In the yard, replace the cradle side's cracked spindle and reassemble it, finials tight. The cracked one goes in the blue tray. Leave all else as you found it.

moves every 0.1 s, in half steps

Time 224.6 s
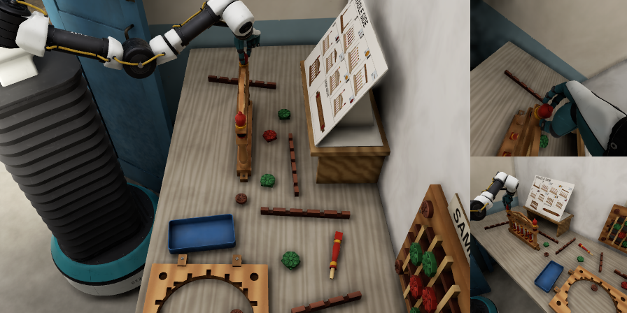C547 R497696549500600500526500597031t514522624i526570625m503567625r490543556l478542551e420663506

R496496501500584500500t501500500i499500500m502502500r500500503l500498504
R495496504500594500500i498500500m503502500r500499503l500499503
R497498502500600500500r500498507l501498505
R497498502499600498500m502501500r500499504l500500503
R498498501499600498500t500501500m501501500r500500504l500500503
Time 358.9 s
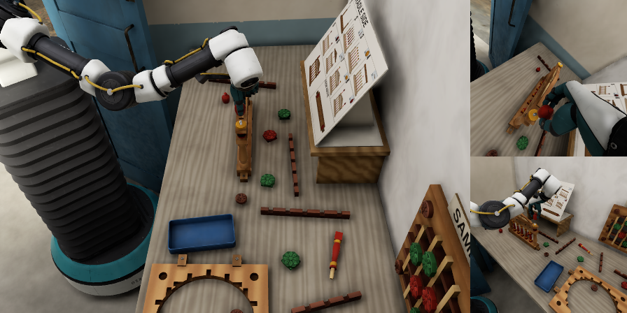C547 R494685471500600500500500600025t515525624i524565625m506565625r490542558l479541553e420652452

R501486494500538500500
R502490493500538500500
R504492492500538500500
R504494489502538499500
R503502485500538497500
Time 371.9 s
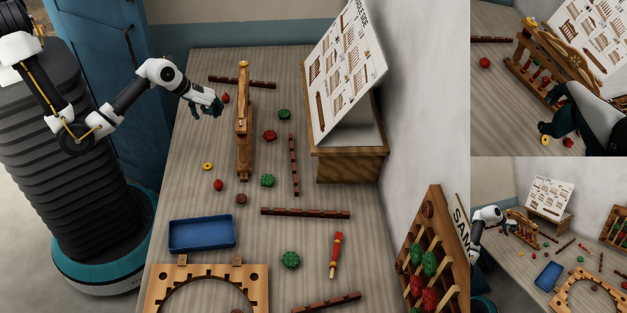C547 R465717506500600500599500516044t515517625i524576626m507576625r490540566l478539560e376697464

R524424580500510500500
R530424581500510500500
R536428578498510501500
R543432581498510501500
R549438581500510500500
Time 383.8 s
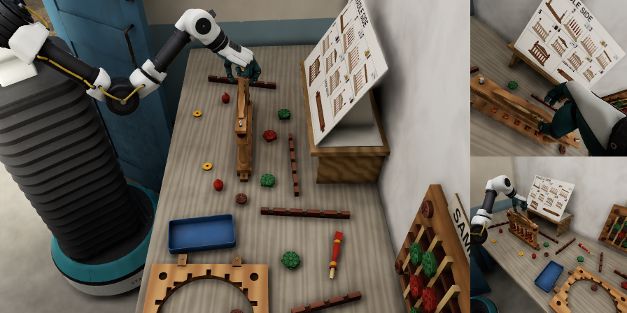C547 R495690511500600500600500496043t515517625i524576626m506576625r490540566l479540559e406683488

R498516501
R497522500
R497518500
R496518501
R497518502
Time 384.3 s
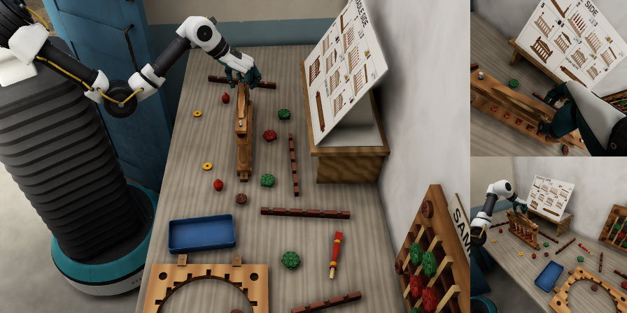C547 R495696511500600500600500496043t515517625i524576626m506576625r490540566l479540559e404685487

R497516502
R498514501
R497508500
hold
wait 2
Rt500506500i500495500m500496501
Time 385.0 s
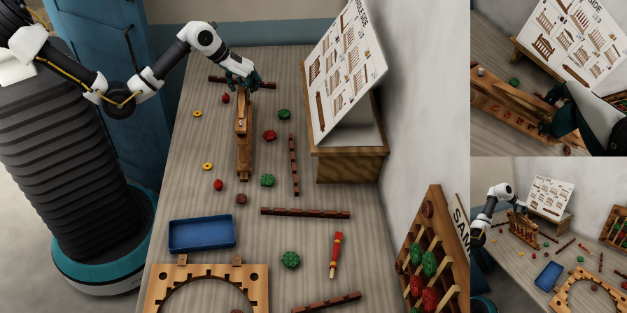C547 R495699511500600500600500496043t515517625i524576626m506576625r490540566l479540559e403686486

hold
Ri500495500m500495500
Rt500505500i500494500m500494500
Rt500505500i500494500m500494500
Rt500505500i500494500m500495500
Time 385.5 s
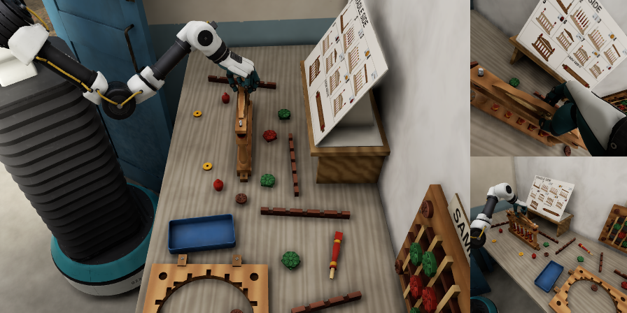C547 R495699511500600500600500496028t515525625i524567626m506568626r490540566l479540559e403686486

Rt500505500i500494500m500494500
Rt500505500i500494500m500494500
Rt500505500i500494500m500494500
Rt500505500i500494500m500494500
Rt500506500i500494500m500494500
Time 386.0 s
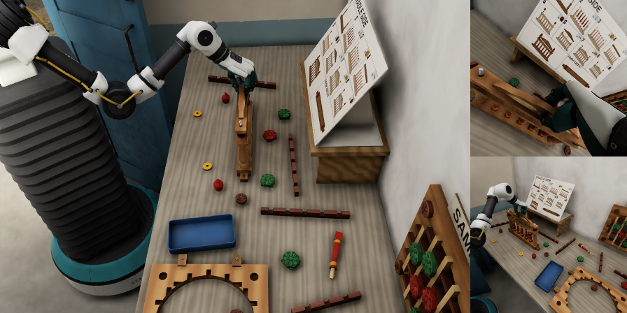C547 R495699511500600500600500496013t515531625i524559626m506559626r490540566l479540559e403686486

Rt500501500m500494500
Rt500506498m500497498
Rt501515495i498493497m500495496r500500498l500500498
Rt502523492i497490496m499492495r500500497
Rt502524491i497489495m499490495l501500497
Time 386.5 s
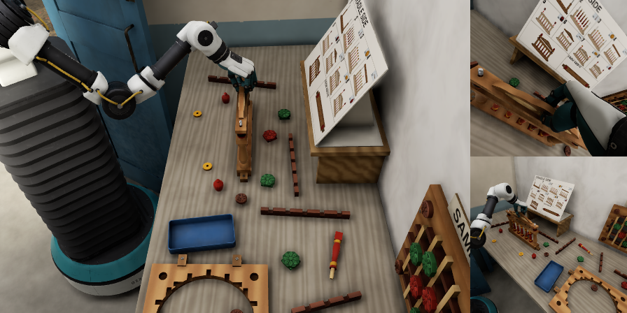C547 R495699511500600500600500496009t515533625i524557626m506557625r490540564l479540558e403686486

R497492502r500500497
R497484502i498488495r500500497l501501498
R498476501l500500498
R497474500r500500497l500500498
R497478500
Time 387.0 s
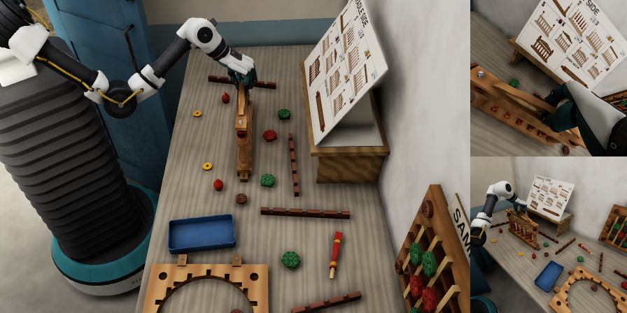C547 R495697511500600500600500496008t515534624i525557626m506557625r490540560l479540555e404685487

Rr500501497l500501498
hold
hold
Rr500501498l500501498
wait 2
R496480501r499501499
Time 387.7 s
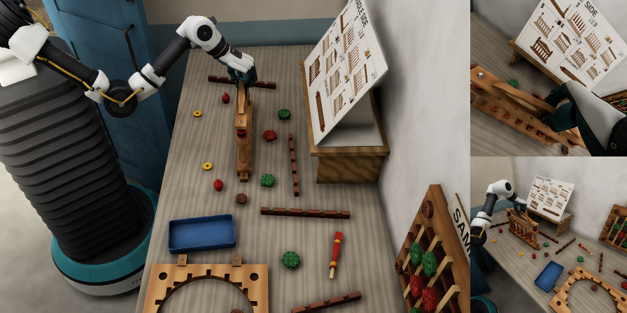C547 R495695511500600500600500496008t515534624i525557626m506557625r490542556l478542551e404685487

R496464501
R498454501
R498460501
R496472501
hold
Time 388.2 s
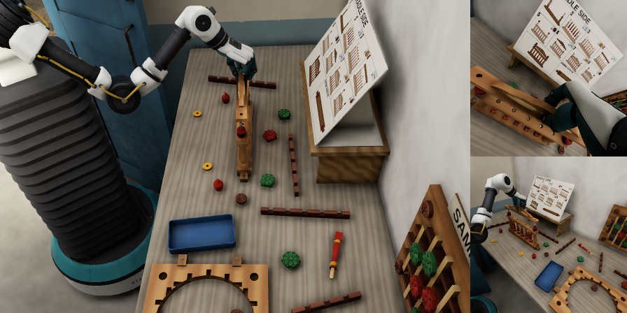C547 R495688511500600500600500496008t515534624i525557626m506557625r490542556l478542551e407682488

hold
hold
R498496501
hold
R497496502502500499500
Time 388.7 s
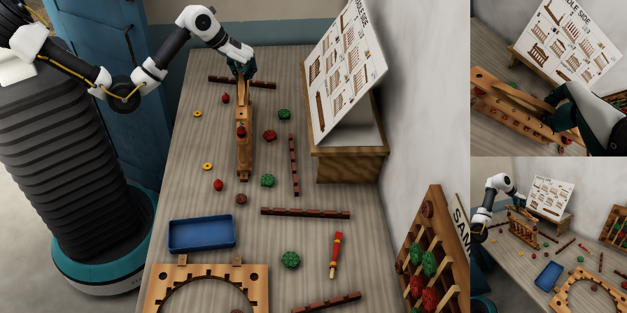C547 R495688511500600500600500496008t515534624i525557626m506557625r490542556l478542551e407682488

hold
hold
R488488497500502500500
R475482497
R460490498500502500500
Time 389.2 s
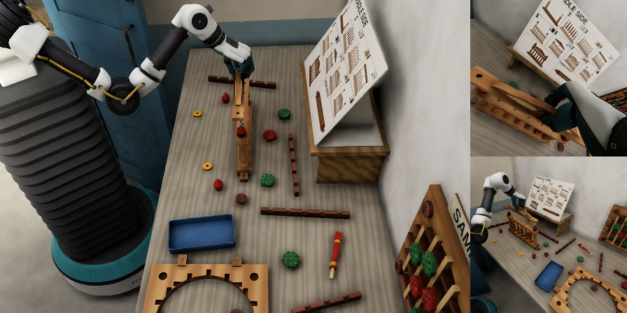C547 R492686510500600501600500495008t515534624i525557626m506557625r490542556l478542551e407683487

R449510499
R444538500499498498500
R443562502499496498500
R444582503500492500500
R450592504500490500500
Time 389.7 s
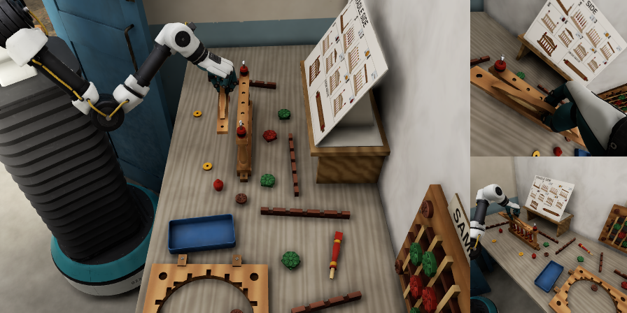C547 R479701510501600500600499499008t515534624i525557626m506557625r490542556l478542551e394692481

R457596506500490500500
R462600507500488500500t504522492i497487495r500501500
R469602506500488500500
R474604505500488500500
R482602504502488499500
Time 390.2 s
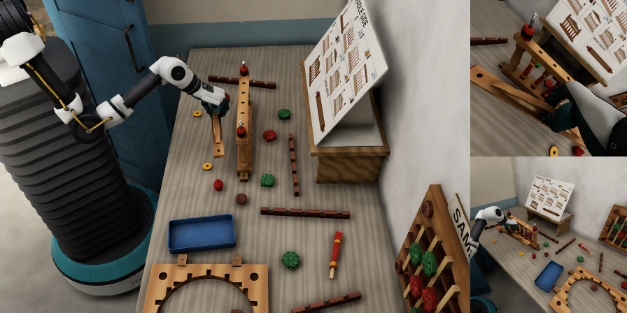C547 R471728511501600500600499509008t516533625i525557626m506557625r490543556l478542551e377700477

R488598504502488499500
R494582502500492500500
R497566502499496498500
R500544503
R498528501
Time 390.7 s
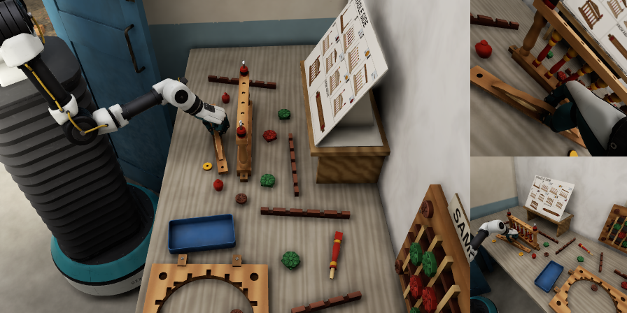C547 R470747512501600500599499514008t516533625i525557626m506557625r490543556l478542551e371701477

R498510501
R497502500
hold
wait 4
R501496502
hold
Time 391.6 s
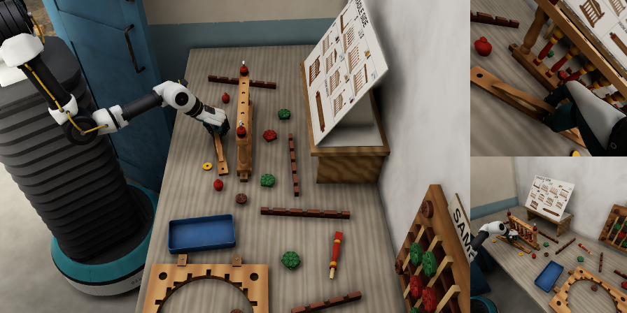C547 R470748512502600500599498514008t516533625i525557626m506557625r490543556l478542551e371701477

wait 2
Rt502517494i497490496m500493497
Rt501506499i499497499m500497499
Rt500499500i500501500m500501500
Rt500497500i501503500m500503500
Rt500495500i500505500m500505500
Rt500489499i500514499m500512499r500498503l501498502
Rt500493500i499511500m500510500r500497504l501497503
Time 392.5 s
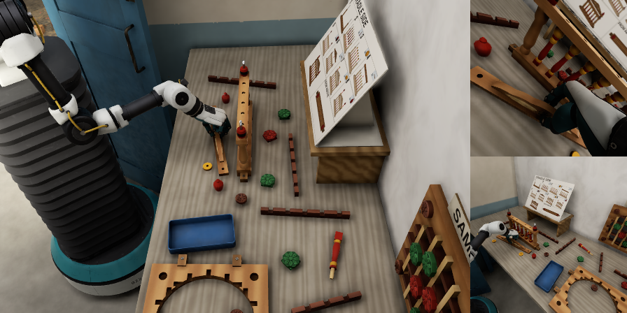C547 R470748512502600500599498514021t515527625i525563626m506563625r490543556l478541551e371701478

Rt500496500i499507500r500499505l500499504
Rt500501500i499501500m500501500r500499503l500499503
Rr500500502l500500502
R498494501r500500502l500500502
R498480501r500500502l501500502
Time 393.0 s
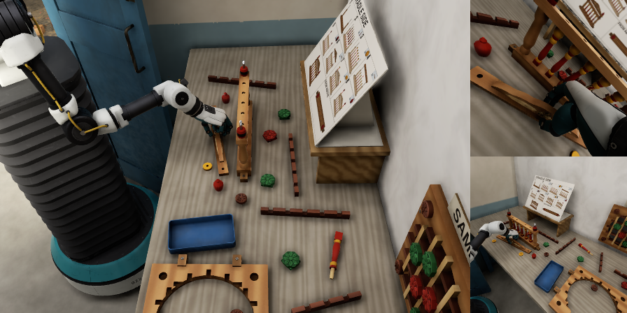C547 R470747512501600500599498514030t515524624i524570625m506569625r490541562l478539556e371701478

R498462501r500500502
R498442501r500500502l501500502
R498432501r500500502
R500436503r500500502l500500502
R500452503
